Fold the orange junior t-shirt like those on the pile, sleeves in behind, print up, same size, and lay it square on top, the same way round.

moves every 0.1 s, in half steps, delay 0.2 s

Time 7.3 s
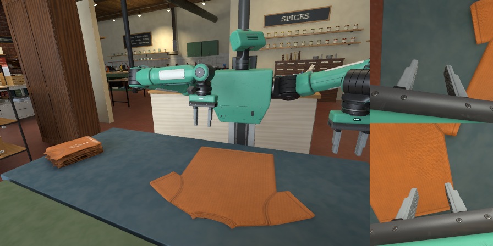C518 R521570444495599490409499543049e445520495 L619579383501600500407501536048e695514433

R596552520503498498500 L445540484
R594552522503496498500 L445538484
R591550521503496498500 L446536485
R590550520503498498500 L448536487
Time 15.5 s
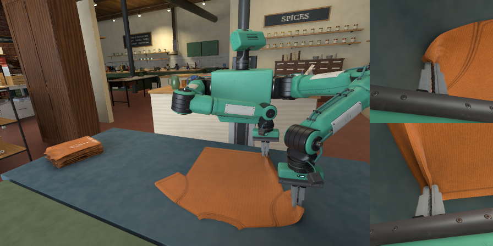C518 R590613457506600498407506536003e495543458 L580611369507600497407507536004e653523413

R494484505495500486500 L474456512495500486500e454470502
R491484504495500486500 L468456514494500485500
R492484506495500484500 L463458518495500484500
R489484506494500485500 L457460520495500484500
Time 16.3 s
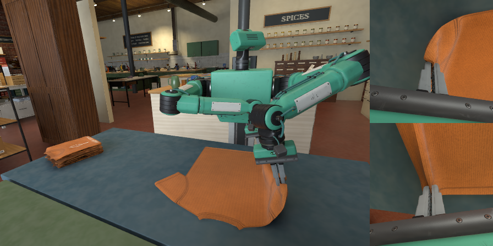C518 R587608458526596490410528534003e479545464 L566594375526596490410528534003e632512415

R485492506494500482500 L439484526494500482500e409500516
R486492508492500483500 L438492527492500483500e409506519
R486494508492500483500 L439498529492500483500
R486498508492500483500 L441504527492500483500
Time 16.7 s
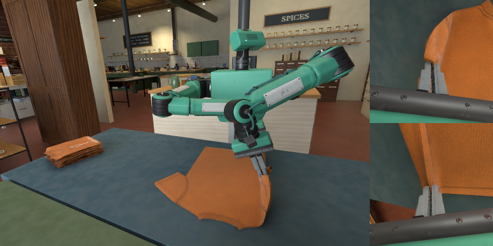C518 R584606459538591486415541532003e470549469 L554590379538591486415541533003e614511418

R486502508495500484500 L444512525494502485500
R488504507495500484500 L447518523494502485500
R489504506494500485500 L453522521494500485500
R492506506494500485500 L456526518492500483500e421542532
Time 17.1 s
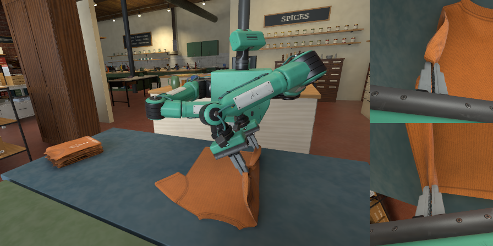C518 R581606460549585482420552530003e461555476 L541591384548586481420552531003e597515423

R494506505494502485500 L462530516494500485500e424544532
R494508505494502485500 L468534514494500485500
R495510504494500485500 L475536514495500486500
R498510504495500486500 L480536510495500486500
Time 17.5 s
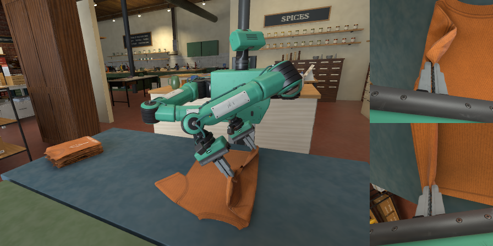C518 R579607461558579478427562528003e454561482 L532597388558579478427562528003e583524429

R498510504496500488500 L486534508494500489500e460564517
R500510503494500489500 L491534504494502489500e472562516
R501510502496500491500 L497532502496502491500e474558515
R501508502496500491500e487514520 L500528503496500491500e476554518
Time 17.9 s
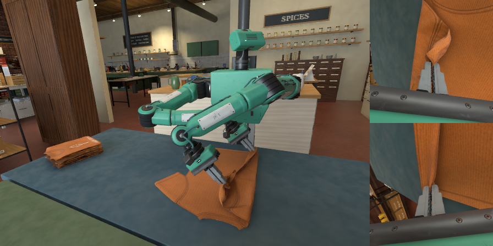C518 R578609462565572476433569526003e450567489 L528605390565572475433569525003e575535433

R502506503497500492500e489510518 L500524503497500492500e481548514
R504502502498500494500 L501512502498500494500
hold
hold
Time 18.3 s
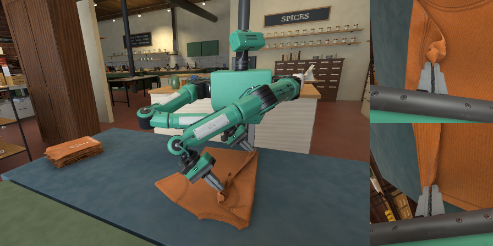C518 R577610461569568474437574524003e449569491 L527610390569568474437574524003e572541435

hold
hold
L504498502
hold
R506500501
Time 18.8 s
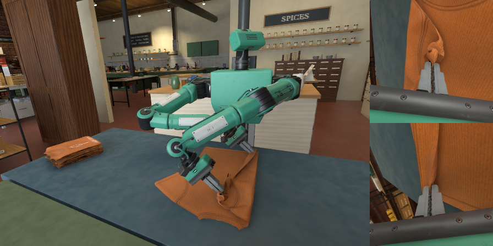C518 R578611462570567474438574524003e448571492 L527611390570567473438575524003e571543435

hold
hold
hold
R503492500500500500521 L507492500500500503521
R503488500 L512488499
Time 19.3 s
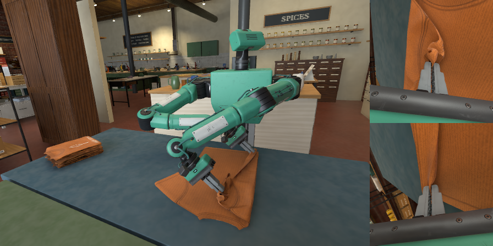C518 R578611462570567474438574524003e449571492 L527611390570567473438575524003e571543435

R504488502498500501500 L512488499
R502492503 L504492502
R489494506 L489492506
R477494510 L478492511
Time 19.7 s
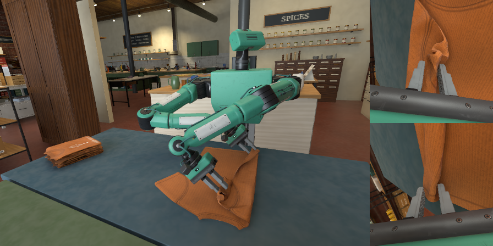C518 R578609462569567473437574524024e449570491 L528610389569567473437574524024e573541434

R471492515 L471492515
R471492515 L471492515
R476494511 L475494514
R480496510 L478494511e479542526
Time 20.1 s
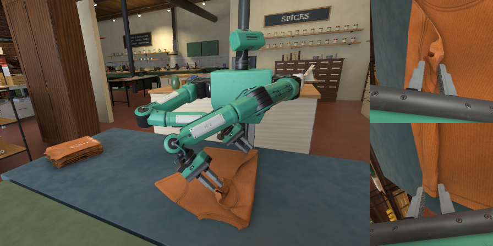C518 R572608464569567473438574524024e444567496 L522608392569567473437574524024e568544439

R483496510 L483494508e486566518
R478494511 L495498506e497552510
R476494511 Le496526505
R483496508
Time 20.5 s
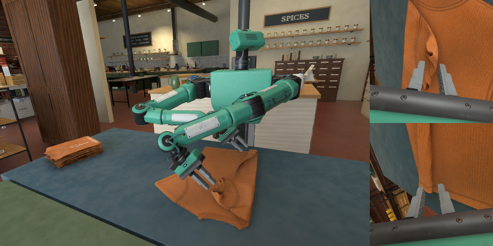C518 R567607466569567473437574524024e440565501 L518608393569568474437574524024e566552442

R495498504
hold
hold
hold
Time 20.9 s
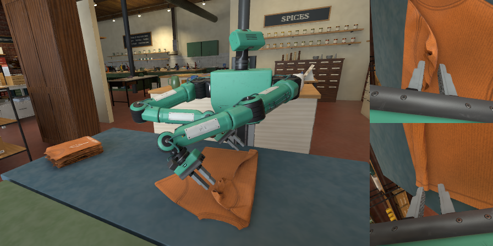C518 R565607466569567473437574524024e438563504 L518608393569567473437574524024e566553441

hold
L507496502
L508496501
hold
hold
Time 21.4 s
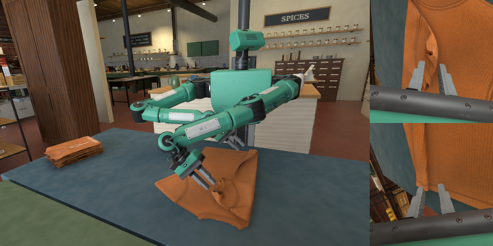C518 R565607466569567473437574524024e438563504 L518607393569567473437574524024e567552440

hold
R509484498507500512500 L510488503504500512500
R515470496511500524500 L516476501511500524500
R521462494513498533500e547418417 L524466495513500530500e577460429
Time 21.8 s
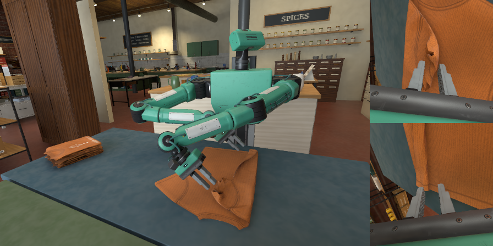C518 R565606467568569474436572525024e439562502 L518607394567569474435572525024e569552438

R522466493513498533500e556416418 L523468497513500533500e574458439
R534476489513500533500 L529478495513498533500e584458442
R551490484513500533500 L543492490513498533500
R563498480513500533500 L552500483513500533500
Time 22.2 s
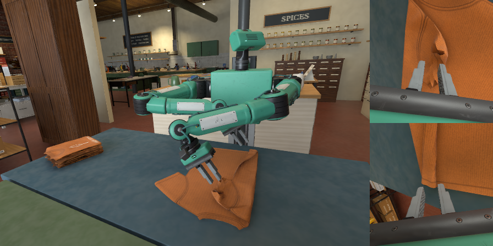C518 R570599465550585482421553530024e451546484 L523602392550585481421553530024e586543424

R564500479513500533500 L555502483515500534500
R562498479513500533500 L551498484515500534500
R558500481513500533500 L549502485513500533500
R546514485511500527500 L539514488511500527500e582494478
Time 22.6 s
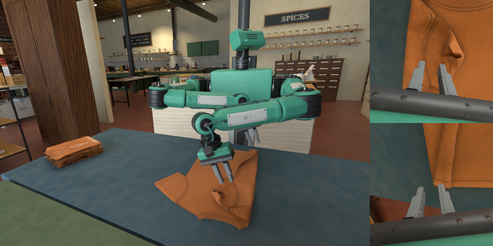C518 R583600460528596490411530534024e475536466 L533602389528595490411530534024e609543414

R531532491508500521500 L528530494508498521500e559500488
R521540494506500518500 L519536496508498517500
R516540495505500516500 L515538496508500517500e545548496
R504536499505500516500 L503532500506500518500e532546499
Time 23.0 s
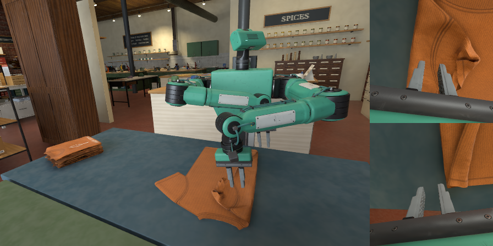C518 R590605458511599497407511536024e493535459 L540608387512599496407512535024e624545411

R488532507505500516500 L488530507506500518500e516538501
R476520511503500510500 L474518512e491520502
R471506515502500503500 L470504513
R469498516 L468496514500500500500
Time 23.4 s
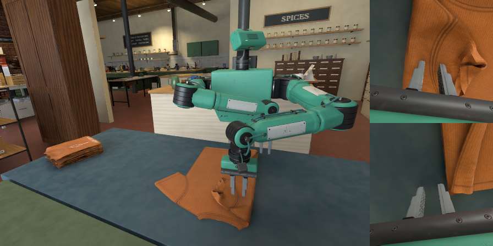C518 R589612458500600500407500536024e499536457 L539614387500600500407500536024e629552411

R470498513500500500500 L471498515
R472500513 L472500513
R471500512e472492509 L471498515
R472498513 L471498515
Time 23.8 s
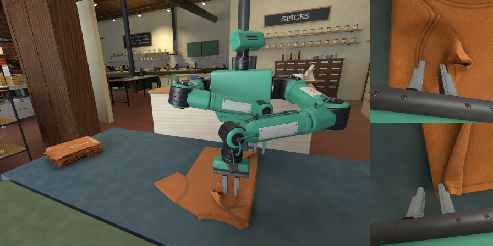C518 R583612460500600501407500536024e493536459 L533614390500600501407500536024e623552411

R471498512 L471498515
R472500513 L472498513
R471500512 L471496512
R472500513 L471498512
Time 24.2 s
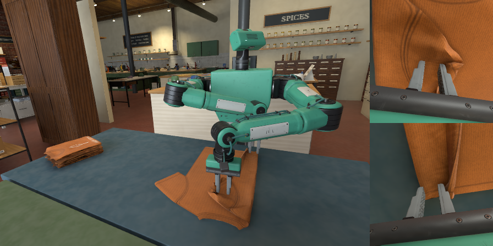C518 R577612462500600501407500536024e488535461 L526614392500600501407500536024e617552413

R472498513 L471498515
R471498515 L472498513
R472500513 L472498513
R472500513 L472498513
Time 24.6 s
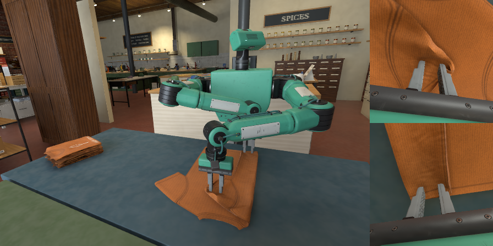C518 R571612465500600500407500536024e482534463 L520614394500600500407500536024e611553414

R474496512 L472496513
R476482511 L476480511
R482466509 L480464510e482478506
R484458509 L484454509
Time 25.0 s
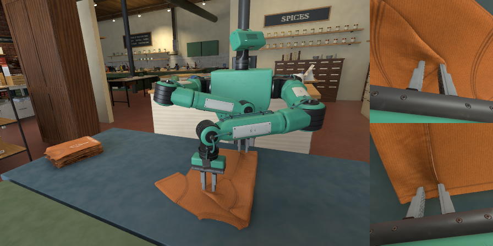C518 R566611467500600501407500536024e476533466 L515613396500600500407500536024e606552416

R486460508 L486458508
R489474506 L492472506
R497488502
L501498502
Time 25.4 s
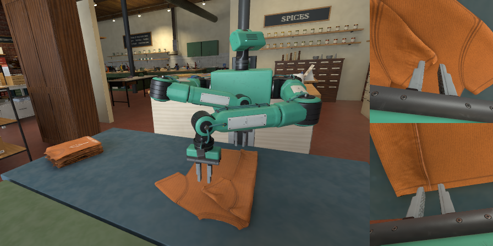C518 R563604468500600500407500536024e472529469 L512605398500600500407500536024e603548416

hold
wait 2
R500500503 L500498500
L498498501
hold
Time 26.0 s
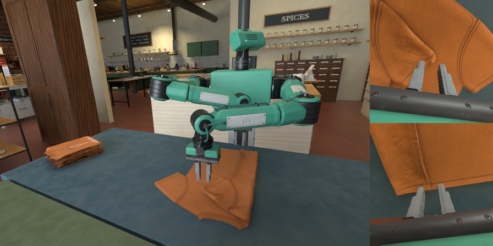C518 R563603468500600501407500536024e472529469 L512605398500600500407500536024e603548416

hold
hold
R478496511500500500524 L516494498500500500524
R456492518 L530490497
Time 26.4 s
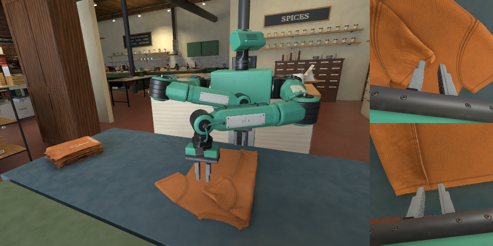C518 R562604468500600501407500536024e472529469 L511605398500600500407500536024e603548416

R441488525e441490542 L539486495
R437488525e435484549 L542486496
R432488526 L546486498
R429488526 L548486501
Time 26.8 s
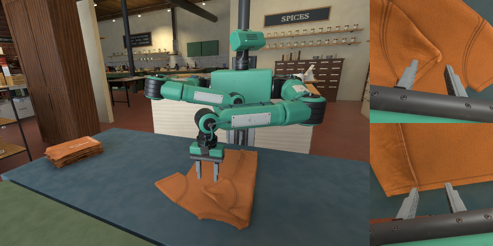C518 R553602472500600501407500536048e461527476 L517603397500600500407500536048e610547414

R425488524 L552484506
R421488522 L554484512
R416488518 L556486521e553490490
R414488512 L557486529500500500500
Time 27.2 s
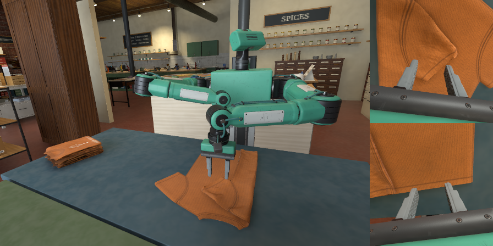C518 R538600476500600500407500536048e446526491 L527601397500600500407500536048e621546411

R412488506 L560488543
R410490498e446502601 L562490556500500500500
R409492486 L562492569
R409492476 L560494580e554496499
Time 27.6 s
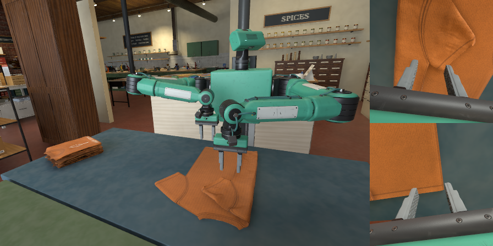C518 R520598478501600500407500536048e432527512 L539598404500600500407500536048e634545410

R410494468 L554496592e546498501
R410496458 L550498600e531500501
R415500447 L541502604
R420502440 L531506604
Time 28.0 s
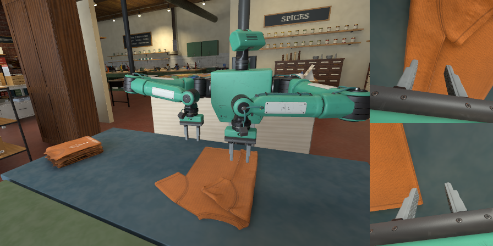C518 R501596472501600500407500536048e426528528 L550597421499600500407500536048e644544410

R426502433 L517506602
R436506428e504502482 L505508599
R448510424e509500466 L493510593
R456512423e513502455 L480512586
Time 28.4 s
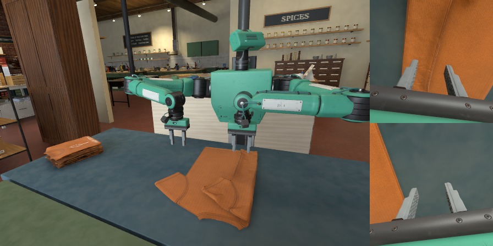C518 R484597459501600501407500536048e425531530 L556598442499600500407500536048e642546410

R468514421e516504448 L469516579
R475516421 L460516573
R485518421 L452516566500500500500
R491520422 L449516561
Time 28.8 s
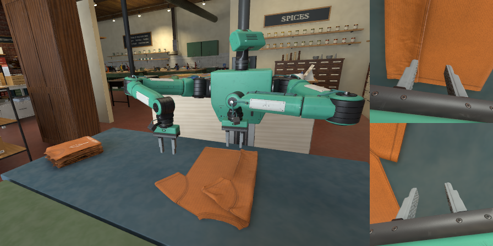C518 R475600443500600501407500536048e428531520 L550601459500600500407500536048e627548411

R498518424 L447516555
R503518428 L446516551
R505518431 L446514548
R506518435 L448514544
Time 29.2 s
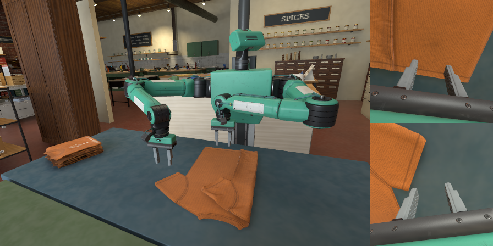C518 R473604426500600501407500536048e434534507 L539605471500600500407500536048e610551414

R505516441e531510449 L450514540
R506514448e531504454 L457512535
R506508468e521504469 L474506522
hold
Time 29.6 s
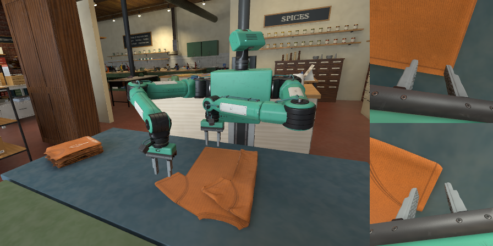C518 R473608413500600501407500536048e440536497 L528608480500600500407500536048e596553420

hold
hold
hold
hold
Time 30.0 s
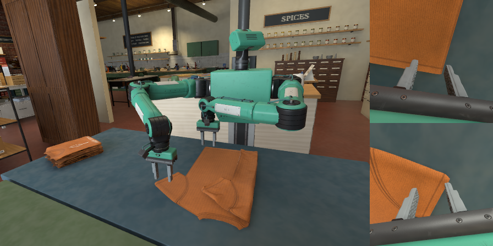C518 R474609410500600500407500536048e441536496 L526609482500600500407500536048e595553420

hold
R503496500 L503498500
hold
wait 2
R503504500 L504504499
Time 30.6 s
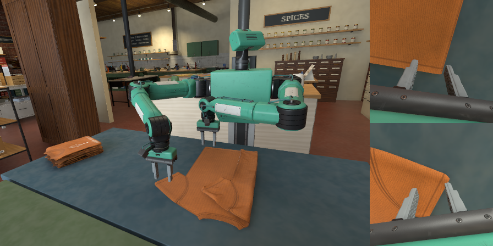C518 R474609410500600500407500536048e441536496 L526609482500600500407500536048e595553420

R504514499 L507514500
R507522500 L510522503
R507522500 L510524503
R506518501 L507518502500500500500
R503512500 L506512501
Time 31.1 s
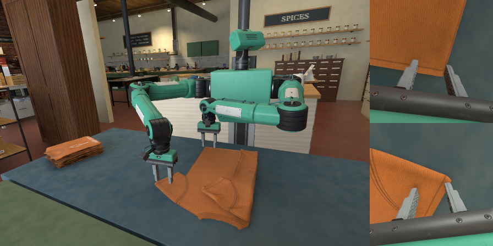C518 R474612410500600500407500536048e441537495 L526612481500600500407500536048e596555420

R501508502 L504506502
L503504500
L502504499
L502504499
